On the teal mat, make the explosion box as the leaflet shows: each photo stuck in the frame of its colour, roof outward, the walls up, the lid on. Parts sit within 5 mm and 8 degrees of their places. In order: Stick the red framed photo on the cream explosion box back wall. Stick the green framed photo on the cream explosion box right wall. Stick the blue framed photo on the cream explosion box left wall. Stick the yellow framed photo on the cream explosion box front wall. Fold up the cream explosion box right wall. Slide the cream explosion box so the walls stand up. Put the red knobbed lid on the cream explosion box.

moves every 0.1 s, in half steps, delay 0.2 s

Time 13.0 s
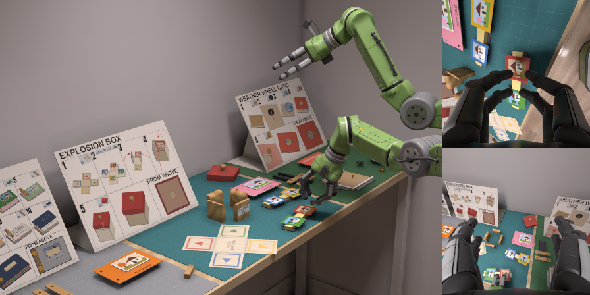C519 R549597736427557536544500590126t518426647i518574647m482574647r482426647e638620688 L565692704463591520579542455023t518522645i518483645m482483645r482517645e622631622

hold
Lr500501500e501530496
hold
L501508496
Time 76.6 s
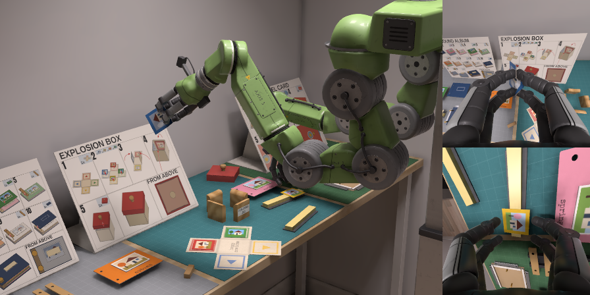C519 R553694744517597481437526573051t519467646i518534646m482534646r482466646e596627701 L459608649432563537555511583000t519505646i518493646m482493645r482505646e546626600

L479478480
L494494493502498501500
hold
hold
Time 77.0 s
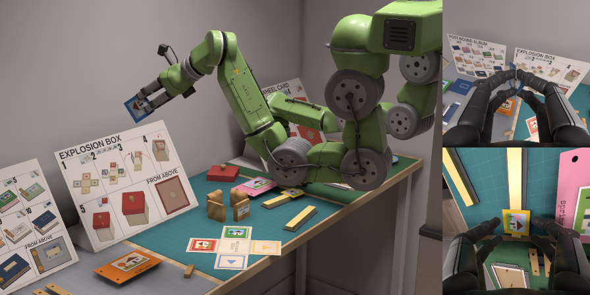C519 R553694744517597481436526573051t519467646i518534646m482534646r482466646e596627701 L450598640427558536544500590000t519505646i518493646m482493645r482505646e537625600

hold
hold
R501512498
R503524497
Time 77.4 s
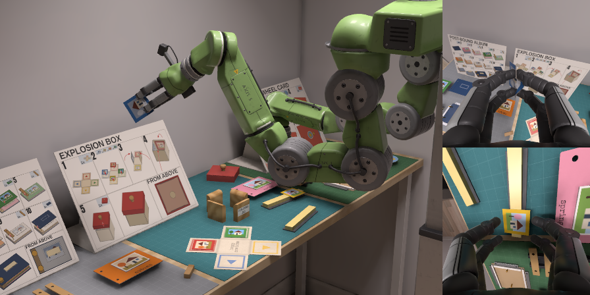C519 R553694744517597481436526573051t519467646i518534646m482534646r482466646e596627701 L450598640426557536543500590000t519505646i518493646m482493645r482505646e538625600

R503530497
R502528500
R503522497
R505514497
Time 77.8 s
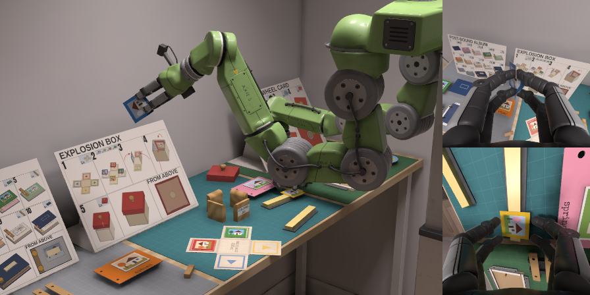C519 R554698744517597481437526573051t519467646i518534646m482534646r482466646e596629701 L450598640426557536543500590000t519505646i518493646m482493645r482505646e538625600

R507508494
R508502492
R510498489
R510498489
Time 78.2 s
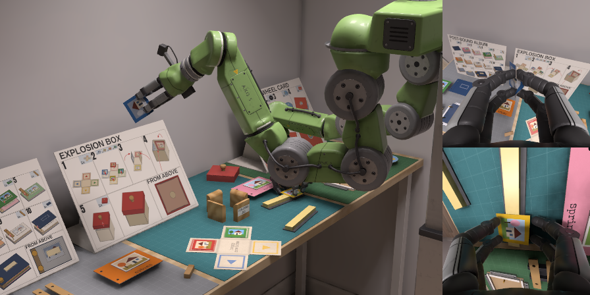C519 R554702744517597481437526573051t519467646i518534646m482534646r482466646e597631700 L450598640426557536543500590000t519505646i518493646m482493645r482505646e538625600

hold
hold
R501500498
Li500518490m500516492
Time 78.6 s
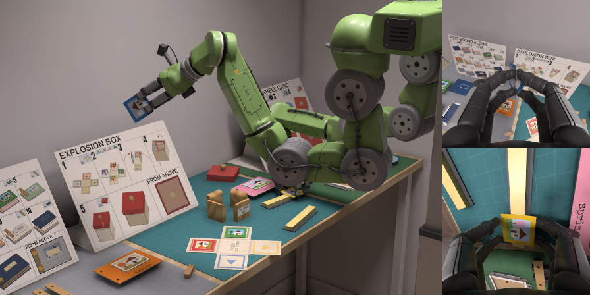C519 R556702742517597481436525573051t519467646i518534646m482534646r482466646e598632699 L450598640426557536543500590000t519505646i518493646m482493645r482505646e538625600

R502498500t500502500i500498500m500497500r500503500
R500494500t500505500i500495500m500495500r500505500
R499492502
R499492502t500505500i500496500m500495500r500505500
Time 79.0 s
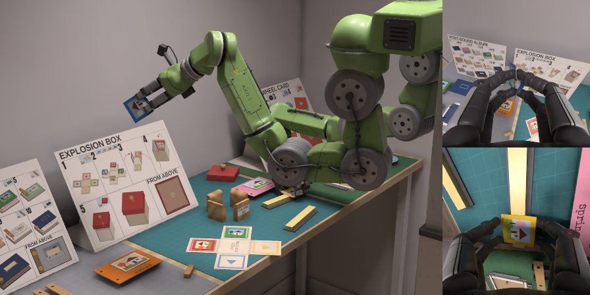C519 R556702742517597481437526573051t519467646i518534646m482533646r482467647e598632699 L450598640426557536543500590000t519505646i518494646m482493645r482505646e538625600

R499496502t500505500i500496500m500495500r500505500
R499496502t500505500i500496500m500495500r500505500
R499496502t500505500i500496500m500495500r500505500
R499496502t500505500i500496500m500495500r500505500
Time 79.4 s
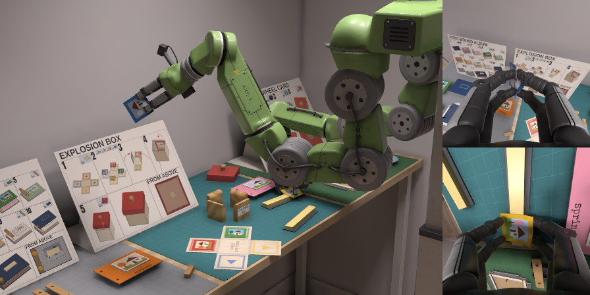C519 R555701743517597481437526573039t519473646i518529646m482527646r482473647e598631699 L450598640426557536543500590000t519505646i518494646m482493645r482505646e538625600

Rt500505500i500496500m500495500r500505500
R500498502t500505500i500496500m500495500r500505500
R499498502t500505500i500496500m500495500r500505500
R499496502t500504500i500496500m500495500r500505500
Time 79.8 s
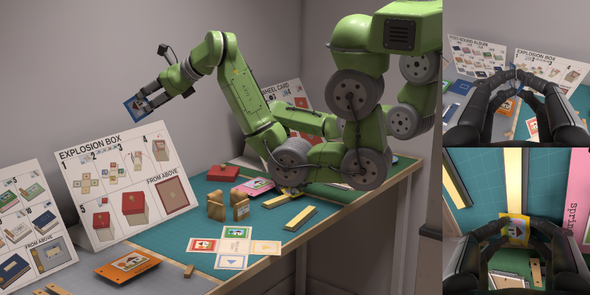C519 R554701743517597481437526573028t519480646i518524646m482522647r482479647e597631700 L450598640426557536543500590000t519505646i518494646m482493645r482505646e538625600

Rt500504500i500496500m500495500r500505500
R499498502t500504500i500496500m500495500r500505500
R499498502t500504500i500496500m500495500r500505500
Rt500504500i500495500m500494500r500505500
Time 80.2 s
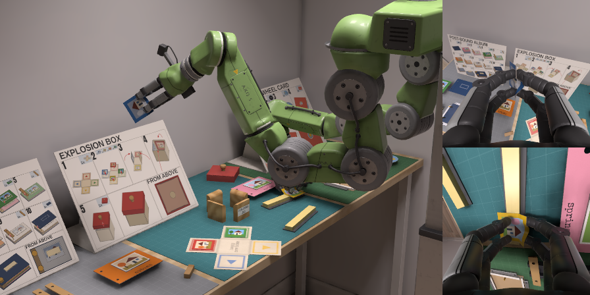C519 R554700744517597481437526573018t519485646i518520646m482517647r482484647e596630701 L450598640426557536543500590000t519505646i518494646m482493645r482505646e538625600

R500498500t500504500i500495500m500494500r500505500
R498498500t500504500i500495500m500494500r500505500
R500498500t500504500i500495500m500494499r500505500
Rt500504500i500495500m500494499r500505500
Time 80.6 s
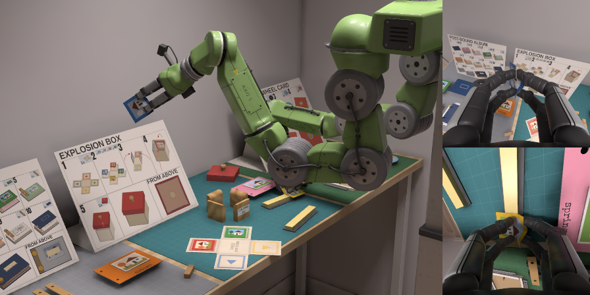C519 R553700745517597481437526573008t519491646i518515647m482511647r482490647e596630701 L450598640426557536543500590000t519505646i518494646m482493645r482505646e538625600

Ri500495500m500499499r500501500
Ri500497500
Rt500504498i500493497m500491496r500509496
Rt500509495i500486493m500483492r500516492
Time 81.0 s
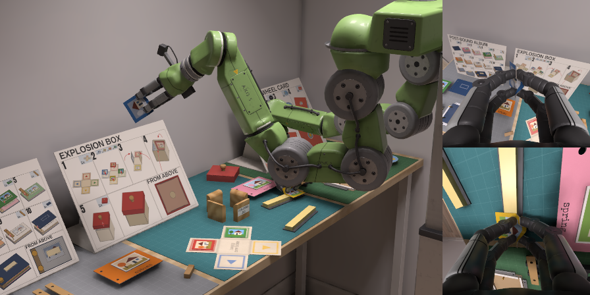C519 R553700745517597481437526573000t519495647i518511647m482508647r482493647e596630702 L450598640426557536543500590000t519505646i518494646m482493645r482505646e538625600

R500498498505500495500t500513493i500481490m500478489r500521489
R497496497512500489500
R497494497515500484500
R497494495518500481500t500511494r500519490
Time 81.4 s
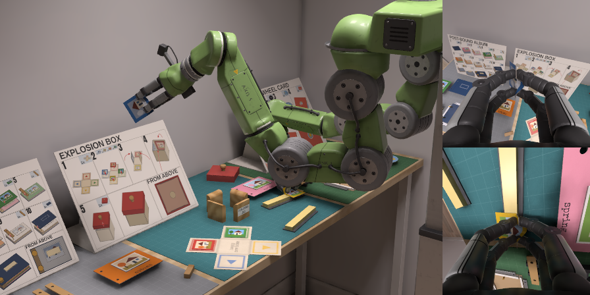C519 R553700745519597482437526573000t519496646i518508646m482507646r482495646e595630701 L450598640426557536543500590000t519505646i518494646m482493645r482505646e538625600

R497494495520500479500
R499494494520502479500m500477487
R499488494515500484500
R501482496510500489500
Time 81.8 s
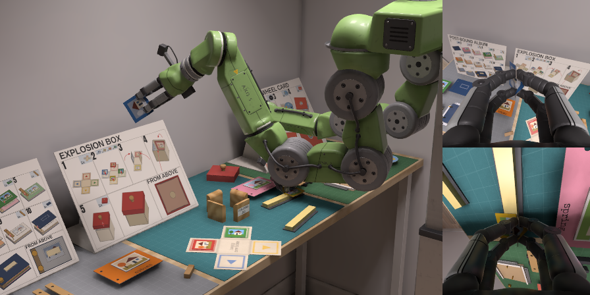C519 R552699744531595493440525576000t518497645i518509646m482508648r482496646e591629699 L450598640426557536543500590000t519505646i518494646m482493645r482505646e538625600

R502474500
R504466499502500500500
R504458499497500505500t500511495m500478488r500517491
R504456501492500508500
